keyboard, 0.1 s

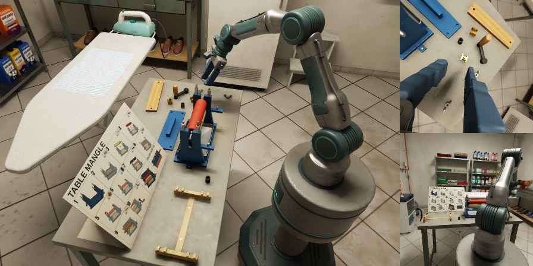R 40 771 1161, -43 90 0, -26 -13 96, 40. Base. Camera 919, 1 71 71, 100 -2 0

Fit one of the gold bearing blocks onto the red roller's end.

> a6 f15 w3 k2 e1
